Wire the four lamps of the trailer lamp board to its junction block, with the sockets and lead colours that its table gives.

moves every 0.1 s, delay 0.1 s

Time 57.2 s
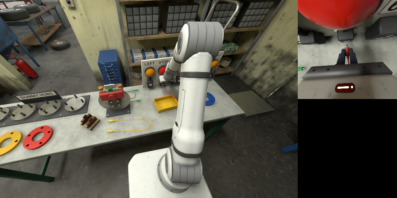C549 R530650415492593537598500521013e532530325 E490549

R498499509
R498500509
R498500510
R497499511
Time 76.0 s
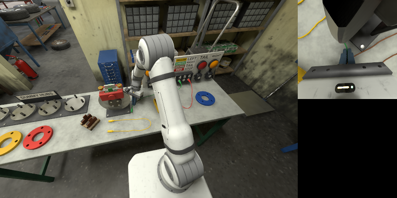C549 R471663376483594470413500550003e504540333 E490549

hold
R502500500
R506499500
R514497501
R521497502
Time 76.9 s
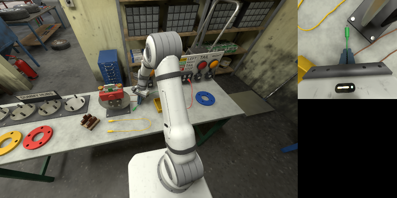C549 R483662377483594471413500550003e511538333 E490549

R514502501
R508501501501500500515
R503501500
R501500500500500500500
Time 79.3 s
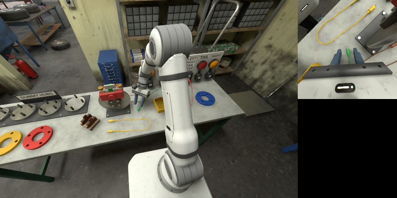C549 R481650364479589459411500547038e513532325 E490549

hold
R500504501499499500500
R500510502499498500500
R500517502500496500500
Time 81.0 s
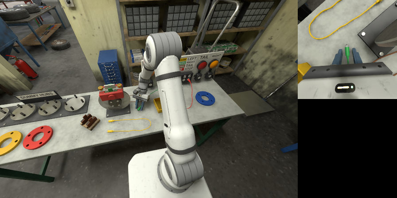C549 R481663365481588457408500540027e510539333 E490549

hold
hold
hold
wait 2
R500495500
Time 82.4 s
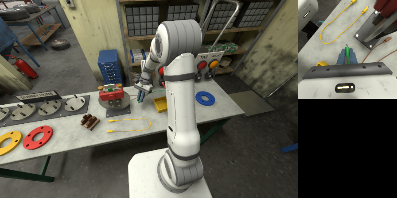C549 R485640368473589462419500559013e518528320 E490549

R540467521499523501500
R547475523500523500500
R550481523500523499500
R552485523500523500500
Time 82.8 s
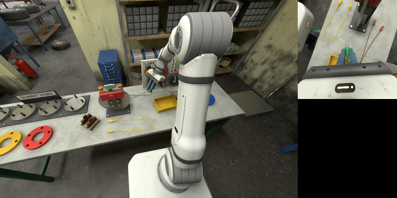C549 R502625377460588474444500583013e528523313 E490549

R554488523500523500500
R556492522500523499500
R556495521500523499500
R557498521501524500500
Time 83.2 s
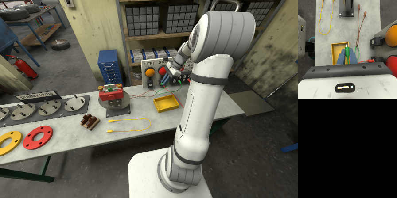C549 R526619387454588489476500597013e537523312 E490549

R558501519500524500500
R558502518500523500500
R558503519500523499500
R559504518500523499500
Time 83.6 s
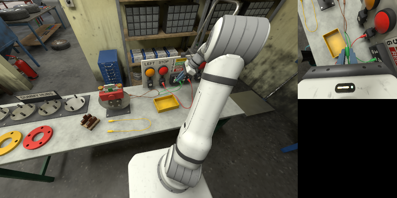C549 R551619395452588506511500599013e547526314 E490549

R559504518500523500500
R559506518501524500500
R559508517500524499500
R559510516500523499500
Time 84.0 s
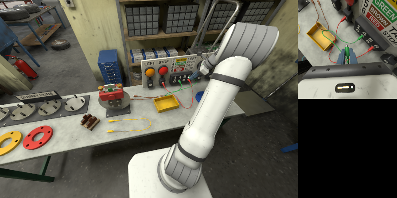C549 R576621403457588521545500589013e558530317 E490549

R559512516500523500500
R559514515501523500500
R559515515501523499500
R559517515500524499500
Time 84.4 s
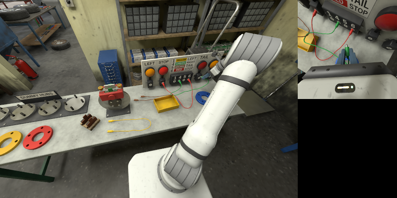C549 R602627409467588535573500569013e569537321 E490549

R558519515500524500500
R555520515500522500500
R549521516500520499500
R537523520500516499500
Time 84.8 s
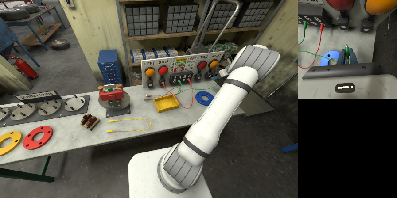C549 R627635416481588543592501540013e580548326 E490549

R524524524500512500500
R510523528501507500500
R499520529
R495514526
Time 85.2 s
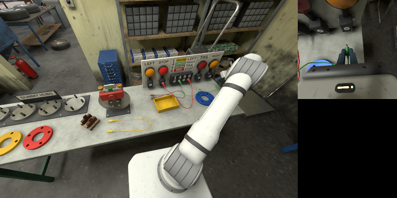C549 R639645425489588546598501522013e586560333 E490549

R495509521500500499500
R496504514
R497500509500500500500
hold
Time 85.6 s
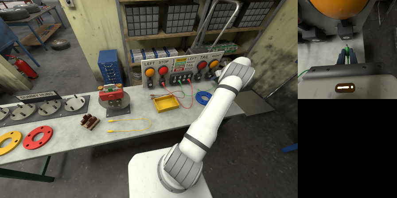C549 R637649434490588546598500522013e586568339 E490549

hold
hold
hold
R500500501
R499501503
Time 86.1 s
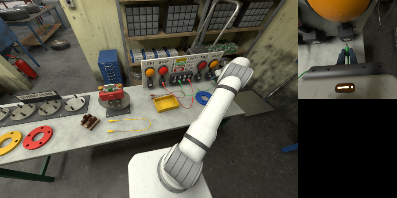C549 R637649435490588546598500522013e586569339 E490549

R499502506
R499502507
R498501508
R498500508
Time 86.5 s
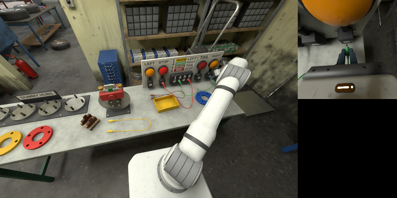C549 R637650438490588546598500522013e586571341 E490549

R498500508
R498500508
R498499508
R498499509
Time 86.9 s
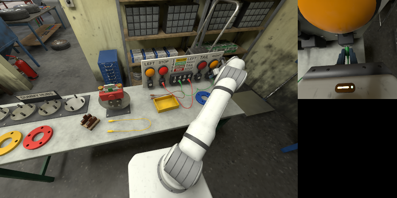C549 R636650441490588545598500522013e586574343 E490549

R498499509
R498499507
R498499507
hold
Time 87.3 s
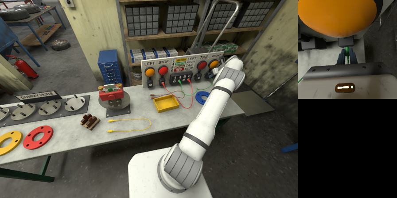C549 R636650442490589545598500522013e586576344 E490549

hold
R499499505
R499499504
R500499502
R500500500
hold
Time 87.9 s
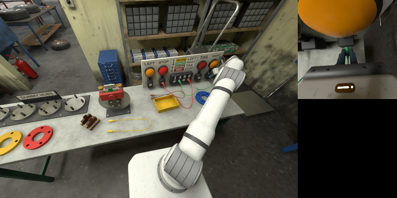C549 R636650442490589545598500522013e586576344 E490549

R501500499
hold
hold
R501499499500500500514
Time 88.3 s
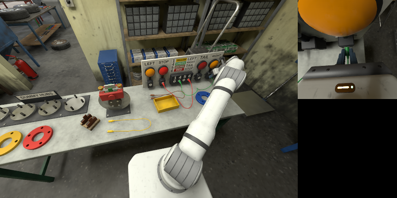C549 R636650442490588546598500522013e586575343 E490549

hold
hold
hold
hold
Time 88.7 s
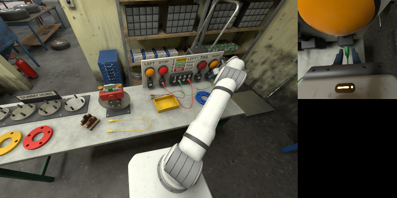C549 R636650441490588546598500522027e586575343 E490549

hold
R500496498
R500492495
R499485489500499500500
R496480482500497500500
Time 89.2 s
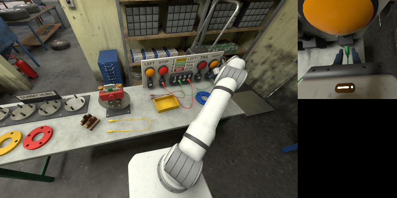C549 R636649440490588546598500522027e586573342 E490549

R487476474500493500500
R477475467499489500500
R468477461498486499500
R461480458498483499500
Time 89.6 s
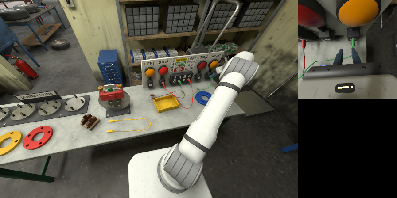C549 R631639430485588545595500531027e582559335 E490549

R456483458498481500500
R453486460498480500500
R449491465498480499500
R444495471498480499500
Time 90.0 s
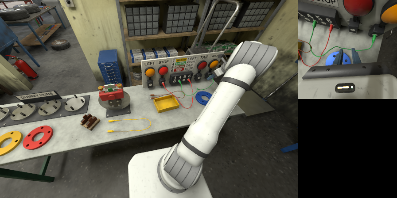C549 R613631413476589538584499555027e573541324 E490549

R441499475498480500500
R440501478499480500500
R439502479499481499500
R439502479498481499500
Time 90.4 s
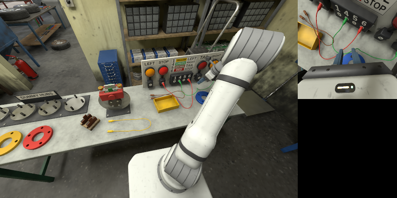C549 R588630401467590528564499577027e561531317 E490549

R439502479498480499500
R440502479499480499500
R440502479499481499500
R440503481499481499500
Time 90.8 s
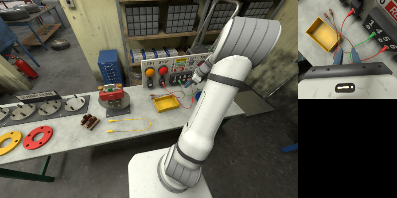C549 R562631392463591517540500592027e550525312 E490549

R441507486499480499500
R442511492500480500500
R443515500500481500500
R444519506500481499500
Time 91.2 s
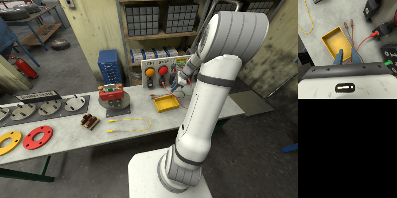C549 R536634386461592505511500599027e540523311 E490549

R447522509500482499500
R452524510500484499500
R464523508500488500500
R475521506500492500500
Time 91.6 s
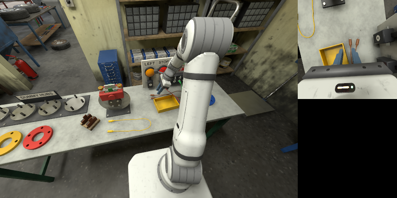C549 R513643389463593494485500599027e532528321 E490549

R487515504500496500500
R495510502500498500500
R500505500
hold
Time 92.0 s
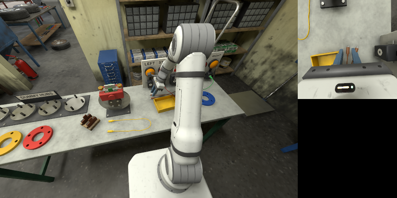C549 R506650391464593491476501597027e528532328 E490549

hold
hold
R500504500501500498500
R500510500502500496496
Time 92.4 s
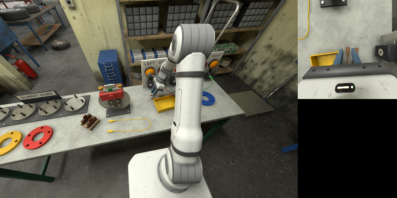C549 R506651391464593491476500597027e528532328 E490549

R500517500502500493500
R501521501502501492500
R500520501502500493500
R500516500502500496500
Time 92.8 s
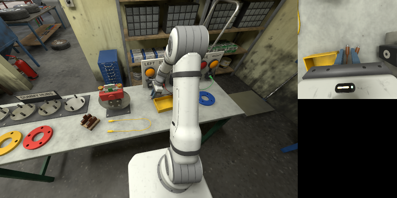C549 R507658391474596494477500597023e526534330 E490549

R501511500501500498500
R501506500
hold
hold
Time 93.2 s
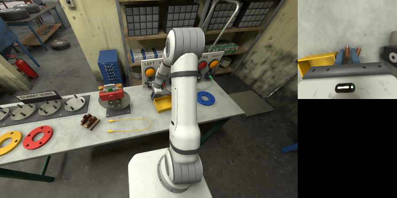C549 R507663391476597495476500597023e525536332 E490549

R500500500500500500477
R500500500
hold
hold
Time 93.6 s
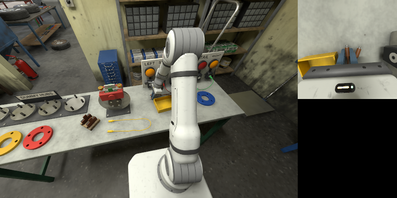C549 R507663391476597495476500597014e525536332 E490549

hold
hold
R500495499
R500489499500501500500
R500479500500503500500
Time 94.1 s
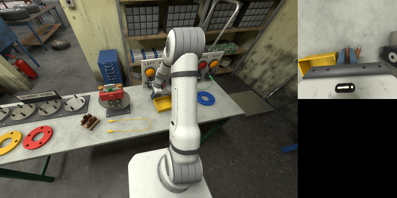C549 R507661391476597495477500597013e525535332 E490549

R501469500500507501500
R506460500500513501500
R513455500499519502500
R523454501499523502500
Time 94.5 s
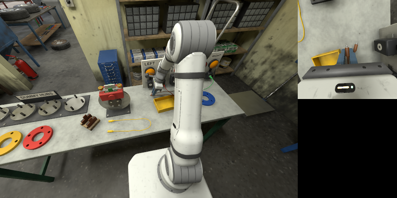C549 R508647391475597499491499600013e526529324 E490549

R531457501500526503500
R539464502501528503500
R546472504501528502500
R551481507500528502500
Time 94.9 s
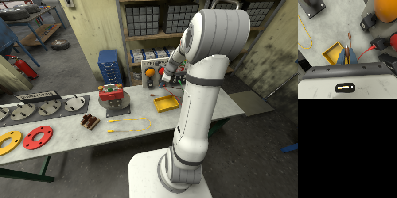C549 R523630392472596510531499595013e532522310 E490549

R554489509500528502500
R556497511501528502500
R556502512502528501500
R555510513502528501500
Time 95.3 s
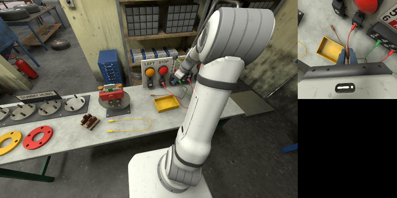C549 R547626396476594522567500574013e539521307 E490549

R554517513502528501500
R551523514502528501500
R547527515502526500500
R537529519502521500500
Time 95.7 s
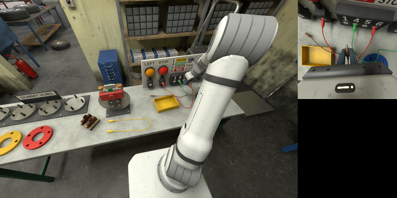C549 R569634402485593533591500541013e547524311 E490549

R525529524502516500500
R511527528501509500500
R500523529500504500500
R495517527
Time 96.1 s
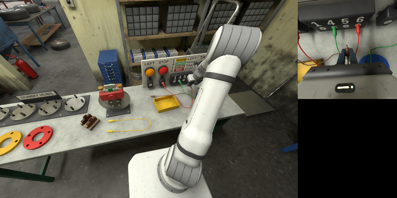C549 R578646412492593536598500521013e553532322 E490549

R495510523
R496504516
R497501509
R499500503
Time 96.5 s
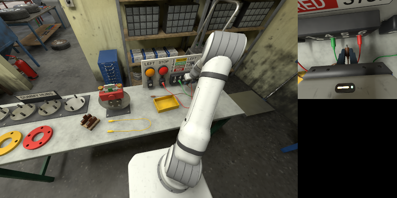C549 R577650420492593536598500521013e553538330 E490549

hold
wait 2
R500499502
R499499504
R498500507
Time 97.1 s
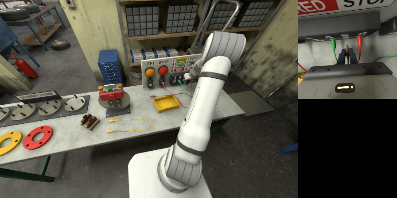C549 R577650422492593537598500521013e554538331 E490549

R498500509
R498499510
R498500509
R498500509
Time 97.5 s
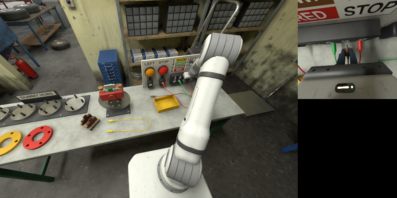C549 R576650425492593536598500521013e553540333 E490549

R498500508
R498499509
R498499510
R498499510
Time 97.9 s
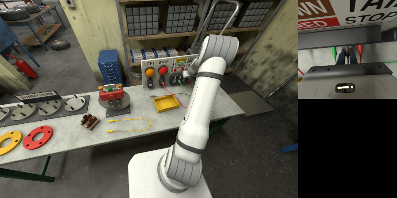C549 R575650428492593535598500521013e553542336 E490549

R498499509
hold
hold
R499499506
R499499504
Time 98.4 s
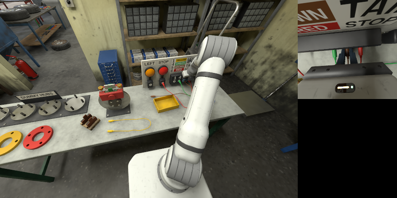C549 R575650429492593535598500521013e553542337 E490549

R500499502
R500499500502500500500
R500499499
hold
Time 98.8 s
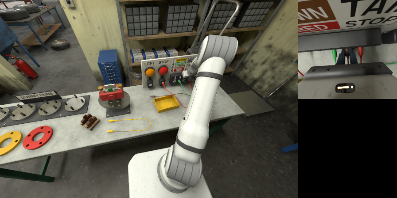C549 R575650429492593536598500521013e553542335 E490549

hold
R500499499500500500514
hold
hold
hold
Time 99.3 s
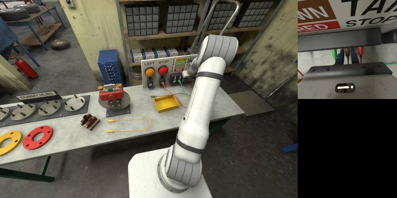C549 R575650429492593537598500521024e553541335 E490549

hold
hold
R501497497
R501493495
R499486491500499500500
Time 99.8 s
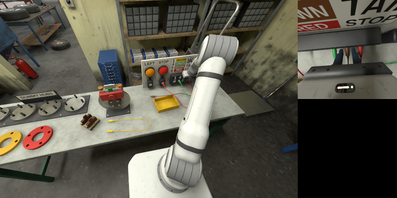C549 R575650428492593537598500521027e553541335 E490549

R496481486500496500500
R490477480500492500500
R481476475500487500503
R470478472500482500500
